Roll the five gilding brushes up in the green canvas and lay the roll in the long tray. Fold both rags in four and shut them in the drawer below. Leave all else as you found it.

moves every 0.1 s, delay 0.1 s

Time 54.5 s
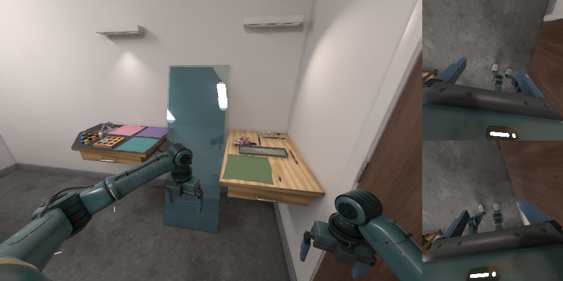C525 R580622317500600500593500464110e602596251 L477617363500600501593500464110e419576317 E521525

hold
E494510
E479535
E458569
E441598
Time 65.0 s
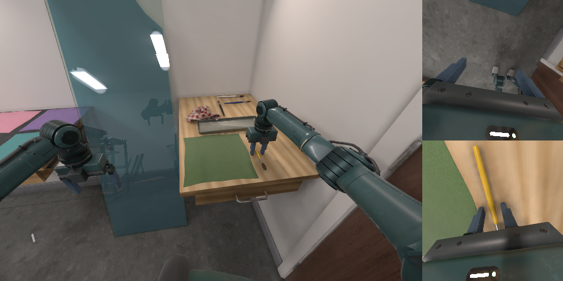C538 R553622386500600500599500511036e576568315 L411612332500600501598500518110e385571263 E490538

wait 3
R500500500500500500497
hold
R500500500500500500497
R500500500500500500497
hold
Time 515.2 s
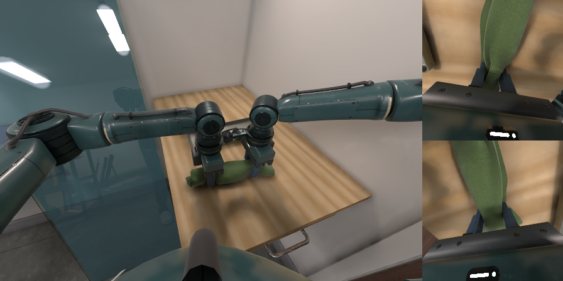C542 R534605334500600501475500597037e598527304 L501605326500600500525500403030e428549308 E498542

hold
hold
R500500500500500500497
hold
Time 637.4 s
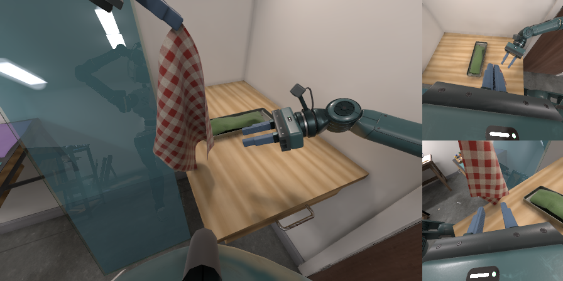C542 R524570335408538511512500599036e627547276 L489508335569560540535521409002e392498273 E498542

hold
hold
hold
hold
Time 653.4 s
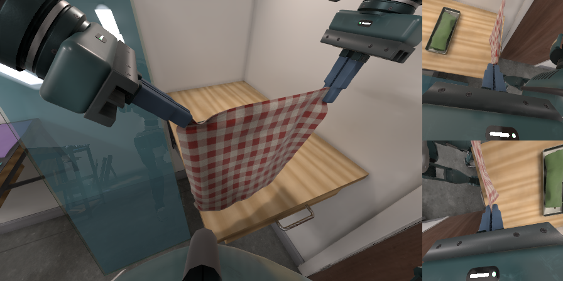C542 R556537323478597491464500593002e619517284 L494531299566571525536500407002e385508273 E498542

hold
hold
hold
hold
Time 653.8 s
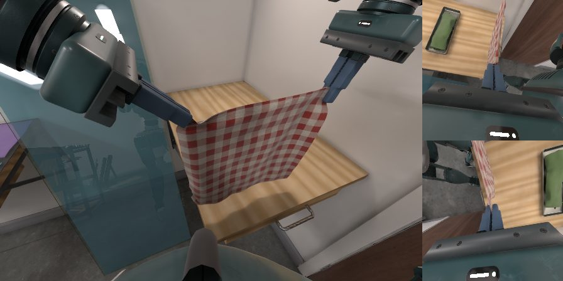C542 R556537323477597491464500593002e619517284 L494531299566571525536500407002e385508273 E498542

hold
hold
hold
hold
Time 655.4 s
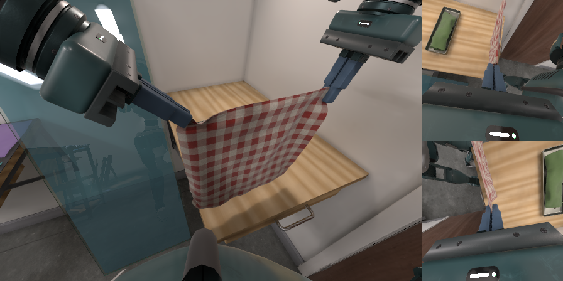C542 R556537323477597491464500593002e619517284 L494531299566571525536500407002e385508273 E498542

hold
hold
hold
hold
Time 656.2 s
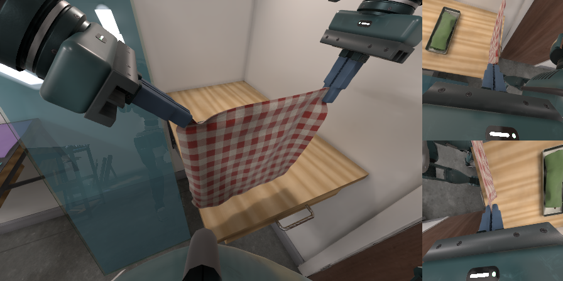C542 R556537323477597491464500593002e619517284 L494531299566571525536500407002e385508273 E498542

R500501500 L500501500
R500505500 L500505500499498499500
R501511501 L500511500497497499500e498501497
R500517503 L499517503495496498500
R499521506e502504499 L498521506494496498500
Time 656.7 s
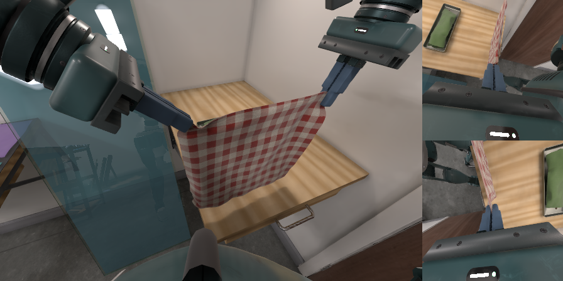C542 R556540323478597491464500593002e619518283 L494534299566571525538497408002e385508272 E498542

R497522510e500504502 L496521510494497498500
R495521514 L495521514495498499500
R494520516 L494519516496499499500
R494518517 L493518517497500499500
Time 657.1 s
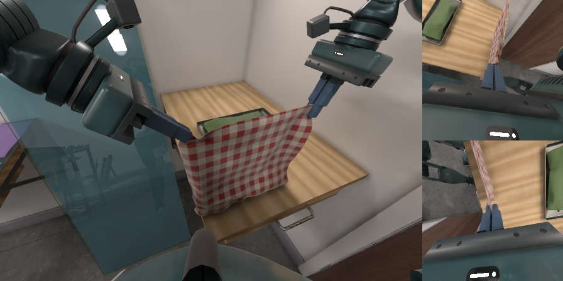C542 R554550329478597491464500593002e618521286 L492544305567571522542488410002e383514273 E498542

R493517517 L493517517
R493517517 L493517517498500499500
R493517517 L494517517498500499500
R493518518 L493517518498500499500
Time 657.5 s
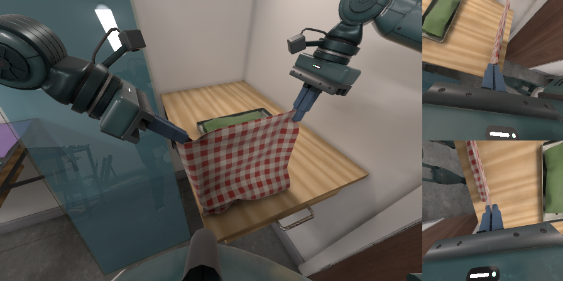C542 R551557336478597491464500593002e615523290 L489551312568570519541484410002e382520274 E498542

R493516519 L493516519
R493514520 L492514519498500500500
R492513520 L492513520e500506503
R492513521 L492513521499500499500e501506503
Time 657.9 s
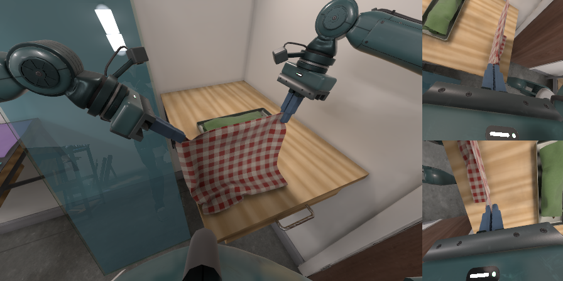C542 R548563344478597491464500593002e610525295 L486557320569571518541482411002e382524276 E498542

R492513521 L492513520499500499500
R492513520e485500512 L492513520
R492509522 L492509522499500500500
R491505523502500501500 L492506523
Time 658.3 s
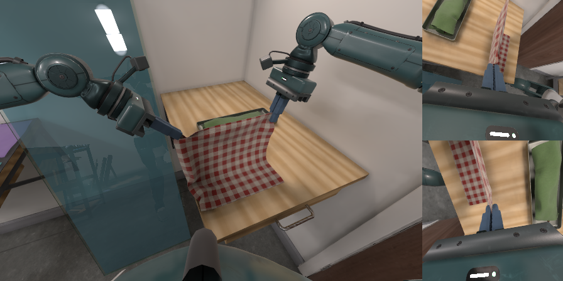C542 R545568353478597491464500593002e604526301 L482562329569570516541481411002e382528278 E498542

R491503524 L491503523
R490503524502500501500 L491503524501499500500
R490503524 L491502524
R491503524502500500500 L491503524e505502507
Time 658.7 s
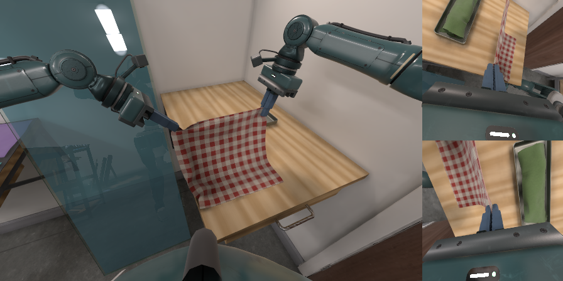C542 R541569363476597493464498593002e596527306 L479563339569570517541481411002e384530280 E498542

R491502525503500500500 L490502525501500500500e506499507
R490502524503500501500 L490503524
R490503524 L491503524501500501500
R491503524502500501500 L491502524
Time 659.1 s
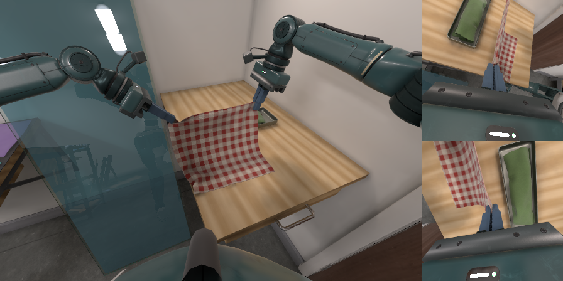C542 R537570374476597496464495593002e585527310 L474564349569570518541482411002e387530284 E498542

R491503524 L491503524
R491502524502500501500 L491503523501500500500
R491501520502500501500 L493502519
R495501514 L495501514
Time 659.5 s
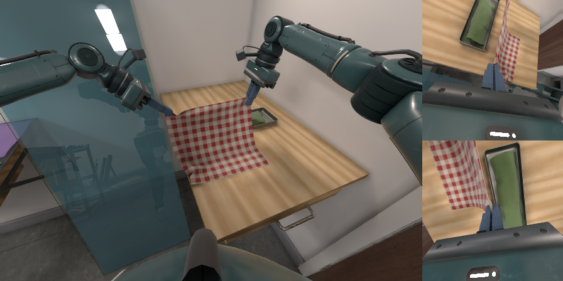C542 R534571382474597498464493593002e575528313 L471565357569570518541483410002e389531286 E498542

R498501507 L498500507
L499500502
hold
hold
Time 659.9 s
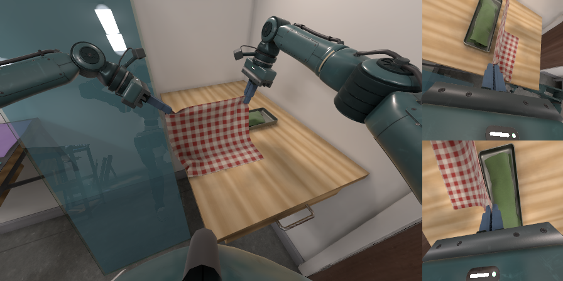C542 R533571385474597499464492593002e568529315 L470565360569570519541483410002e391532288 E498542

hold
hold
hold
hold
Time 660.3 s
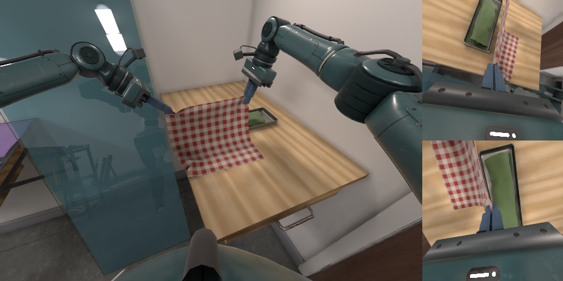C542 R533571385474597499464492593002e568529314 L470565360569570519541483410002e390532288 E498542

R501503498502500500500 L500504498503501501500
R502506495503501500500 L501508496507502502500
R505510491503501501500e532501494 L503512492511502503500
R506512489504501502500 L504515490513503503500
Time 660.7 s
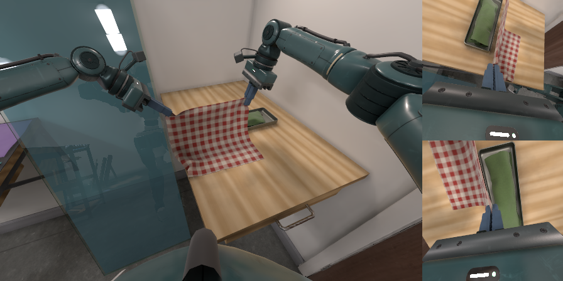C542 R533574383474597502465488593002e577529313 L471568358567570524540493409002e388533286 E498542

R506512487506501502500 L504515487514503503500
R506511486507501502500 L505513485515503504500
R506508485508501503500 L505508484515503503500e490496487
R506506484509501504500 L505507483515502503500e490498487
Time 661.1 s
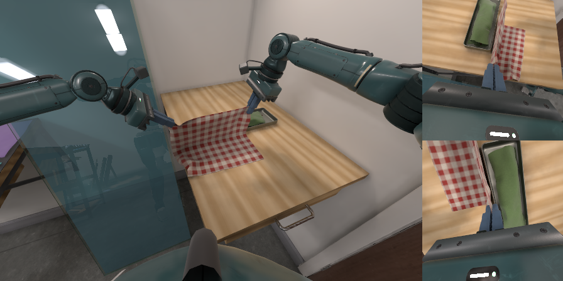C542 R536579377471595512467478592002e593532308 L473574353565567536536514408002e384534280 E498542

R506506484510501504500 L505508483514502503500e490500487
R505507484510501504500 L505510483513502503500
R505509485510501504500 L505510484513502502500
R505508486511501504500 L505510485513502502500
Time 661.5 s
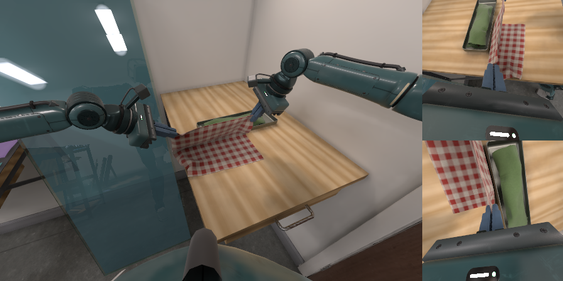C542 R538582371466590527470463588002e606534300 L475578346564561547533534412002e380535276 E498542

R505509486511501503500 L505511484513502503500
R505509486511501503500 L504511485513501503500
R504510487510500504500 L504512486513501503500
R504512487510500504500 L504514487513501503500
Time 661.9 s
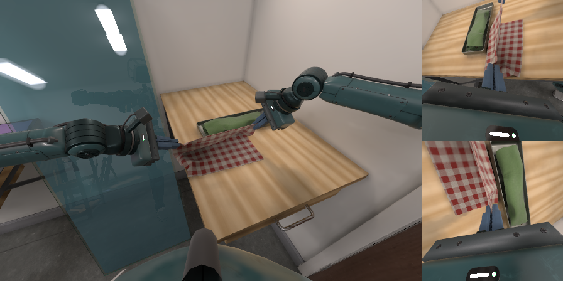C542 R540586365462583541474448581002e616538291 L477583339563554556529551419002e378541272 E498542

R504513488510500503500 L504515487513501502500
R503513489510500503500 L504514487512501502500
R503513489510500503500 L504514488512501503500
R504514489509500503500 L504515489512501503500
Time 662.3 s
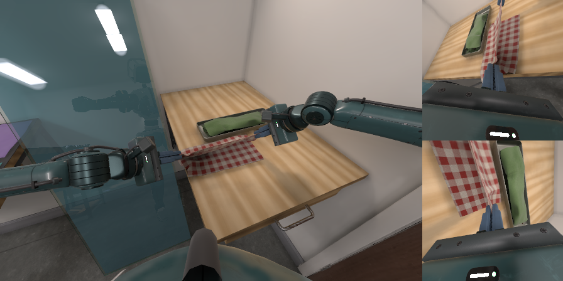C542 R542591360459574552476436573002e622542284 L479589334562546564526565429002e377551269 E498542

R504515489508500503500 L504516489512502502500
R503515490507500503500 L503516490511502501500
R503516491507500503500 L503517490511502502500
R503516492507500502500 L503517491511502502500
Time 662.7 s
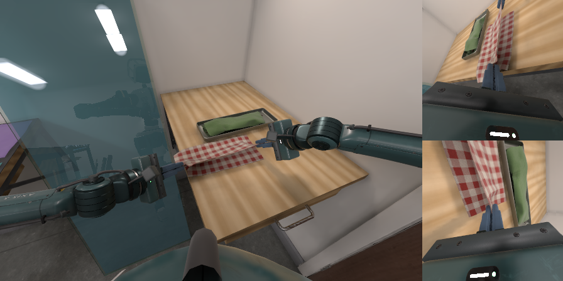C542 R543598355456566560479427565002e626546278 L481596329562537569522576439002e378561265 E498542

R502513493505500501500 L502514493509501501500
R501509495504500501500 L501510495506501501500
R501505498 L501505498
hold
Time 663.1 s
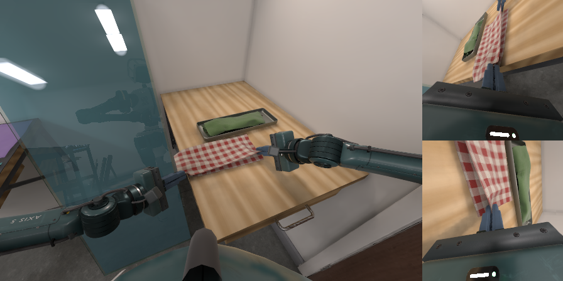C542 R544602353455562564480423561002e627549275 L481600327563531571520582446002e378566261 E498542

L500500500501500500500
hold
hold
L500500500
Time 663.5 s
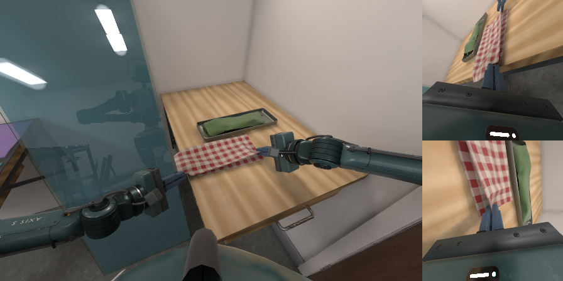C542 R544602353455562564480423561002e627549275 L481600327563531572520582447002e378567261 E498542

R500500500500500500510 L500500500500500500510
R500499500 L499500500500500500508
R500497500500500500516 L498500499500500500513
R500496500 L498500499
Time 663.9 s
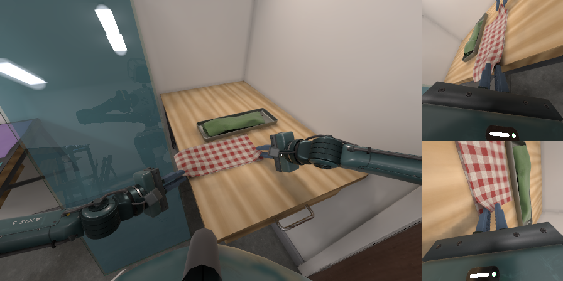C542 R544601353455562564480423561020e627549275 L481600327563531571520582447014e378567261 E498542

R501496500500500500504 L497500499500500500512
R503497501 L495500498
R506498502 L492500497
R511497503 L487498494
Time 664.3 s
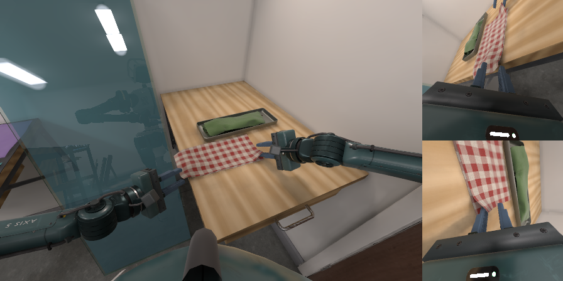C542 R545600354455562564480423561024e628548274 L479600326563531572520582447026e377566259 E498542

R515496504499500500503 L483496491500500500505
R513495505497500498500 L478495489499499500500
R508495505493501496500 L476495488497499499500
R502496505489501494500 L474495487495497499500
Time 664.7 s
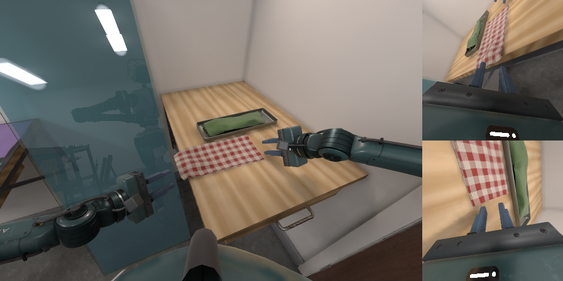C542 R550598356457566561479427565027e628545274 L470598322562532571521581446031e372559250 E498542

R498497505487502492504e489487522 L473494486493495499503
R497498504485502491500 L473493486491494498500
R497497504485502491500 L472493486491494498500
R497497504485502491500 L472494487492495498500
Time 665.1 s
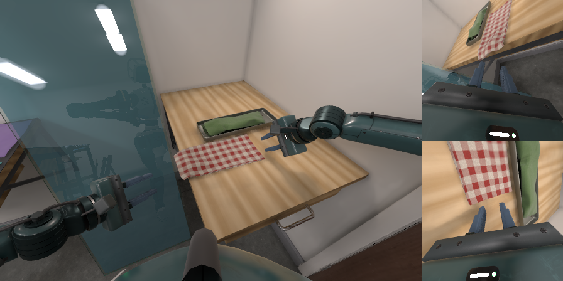C542 R549597357467582547473444578031e623540283 L459595316557539572527574438034e368547238 E498542

R497497504486502491500 L480496491494497498500
R498497503491501494500 L490499496
L498500500499500500503
L500500500
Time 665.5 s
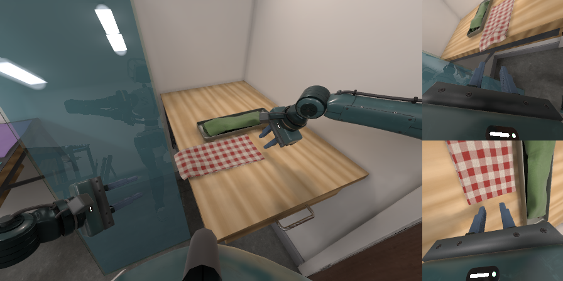C542 R548596359475590536470458585031e618537289 L453595313556542571530570435037e368541233 E498542

hold
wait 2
R501501499
R503500498500501500500 B500500502
R506500498 B501500506
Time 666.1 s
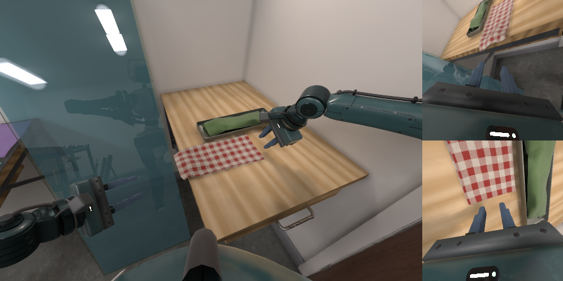C542 R549596358475590536470457585031e618537289 L453595313556542571530570435037e368541233 E498542

R509500497500502500500 B501501509
R512500496500502500500 B501501511
R514500495500503500500 B500502513
R517500494500503500500 B500502516
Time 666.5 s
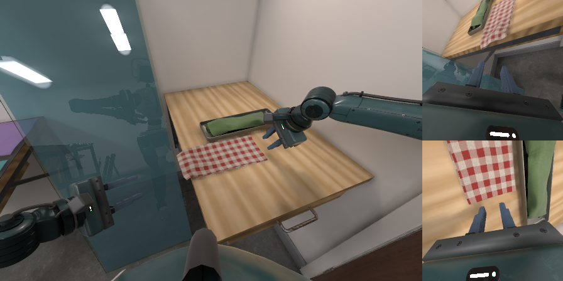C542 R553596357476590537473457586031e621538286 L453595313556542571530570435037e367541232 E498542

R519500492500503500500 B501502518
R521500491500504500500 B501502519
R522500491500505500500 B501502521
R522500490500505500500 B501502522
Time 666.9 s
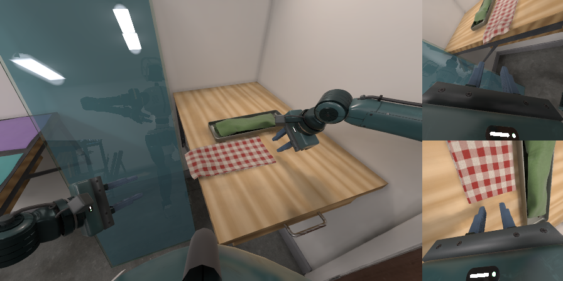C542 R560596354477590538477457587031e625538280 L453595313556542571530570435037e367541233 E498542

R523500489500505500500 B501502524
R525501488500505500500 B501503524
R524500487500504500500 B501503524
R523499487500504500500 B501503524
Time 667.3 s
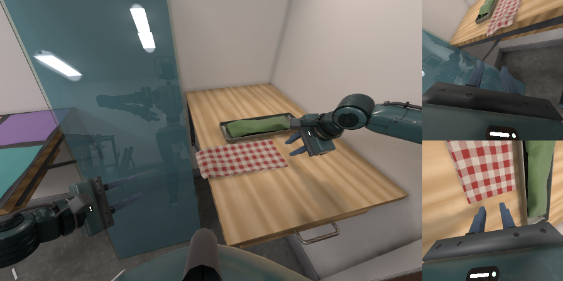C542 R571596349480590540484457589031e630539270 L453594313556542571530570435037e367541232 E498542

R522500487500505500500 B501502524
R522500488500505500500 B501502522
R520500488500504500500 B501502521
R519500488499504500500 B501502520
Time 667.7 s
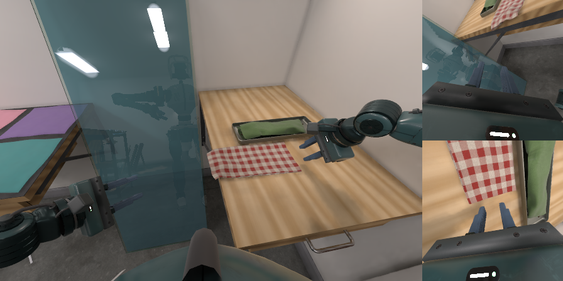C542 R580596344483589541490457590031e634539261 L453594313556542571530570435037e367541232 E498542

R516500489499503500500 B501502518
R514500491500503500500 B501502515
R512500492500503500500 B501502513
R510500493 B501501511
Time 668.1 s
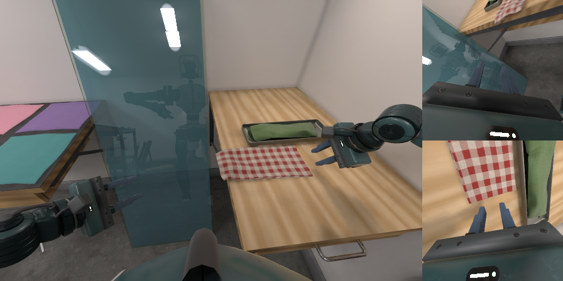C542 R586596340485590541493457590031e635539255 L453594313556542571530570435037e367541233 E498542

R507500495500502500500 B501501509
R505501497 B500500505
B500500502
R501500499
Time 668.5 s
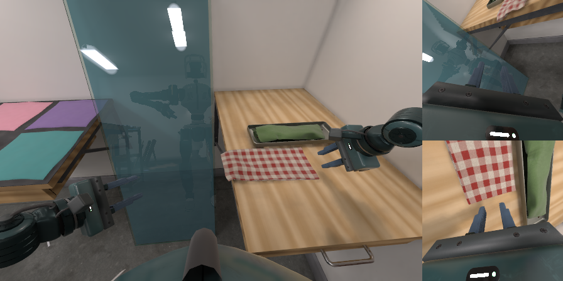C542 R590596337486590542496457590031e636539251 L453595313556542571530570435037e368541233 E498542

hold
hold
hold
R499501501497500499505
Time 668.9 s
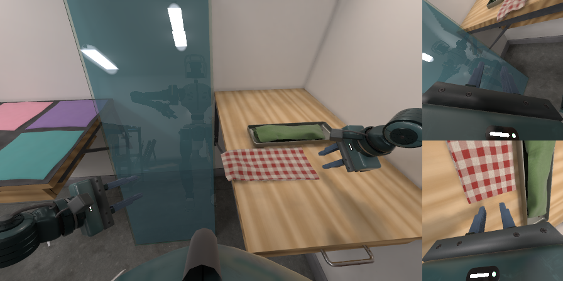C542 R590596337486590542496457590031e636539251 L453595313556542571530570435037e368541233 E498542

R497503502494501498500
R495504503490501497500
R494504504487501496500
R494504505485501495500
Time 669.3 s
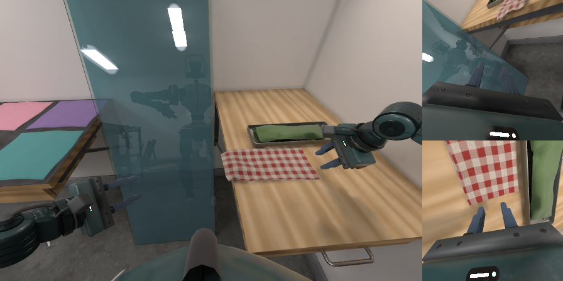C542 R588597338490595530496470595036e634539260 L453594313556542571530570435037e367541233 E498542

R494504505485501495500
R493504504485502495500
R493504504486502495500
R493507504488501496500
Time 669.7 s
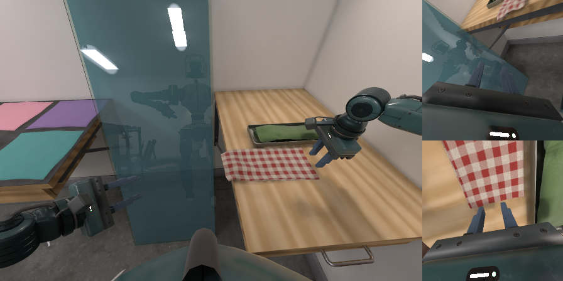C542 R585599340497600509497491600036e628538274 L453595313556542571530570435037e368541233 E498542

R494509504491500497500
R495510502495500498500
R496508502
R498505501
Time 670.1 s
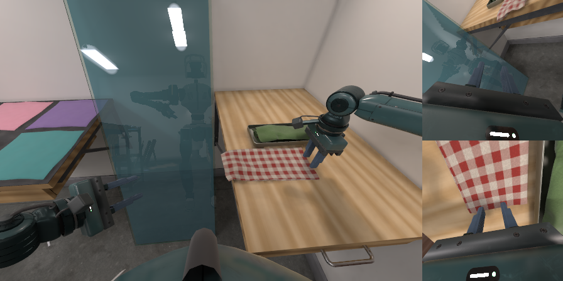C542 R583603342500600500497500600036e625539280 L453595313556542571530570435037e368541233 E498542

hold
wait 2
R501501500
R501502500500500501500
R502503500
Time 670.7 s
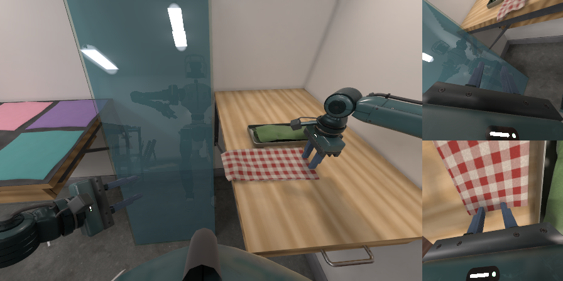C542 R583603342500600500497500600036e625539280 L453595313556542571530570435037e368541233 E498542

R502503500
hold
hold
hold
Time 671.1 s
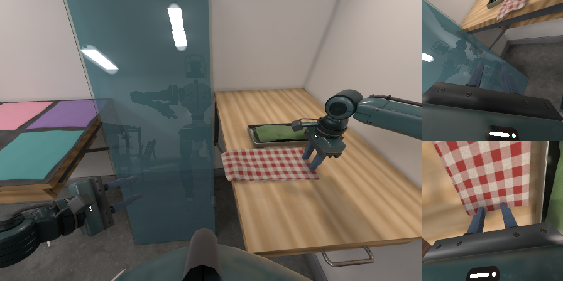C542 R583604342500600500497500600036e625540280 L453595313556542571530570435037e368541233 E498542

R500501500
R500502500
R500503501499501500500
R499504501
R499505500
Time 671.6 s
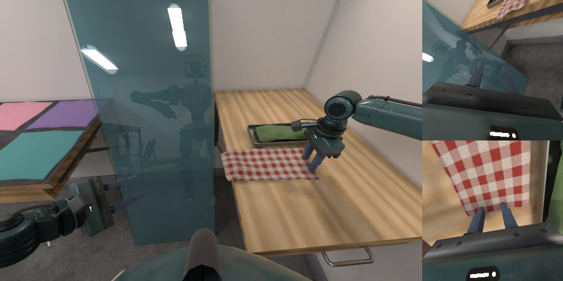C542 R583605342500600499498501600036e625540281 L453595313556542571530570435037e368541233 E498542

R500505499
hold
hold
R500504499500499500494
hold
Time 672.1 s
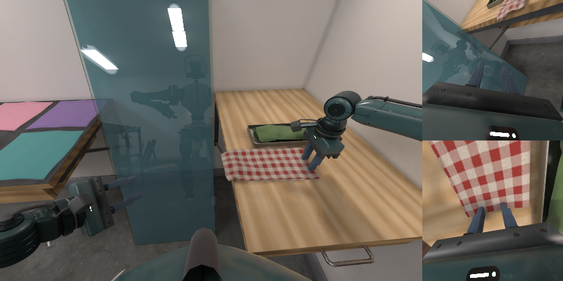C542 R583605342500600500498500600035e625540280 L453595313556542571530570435037e368541233 E498542

R500504499499500500500
hold
R500504499499500499496
hold
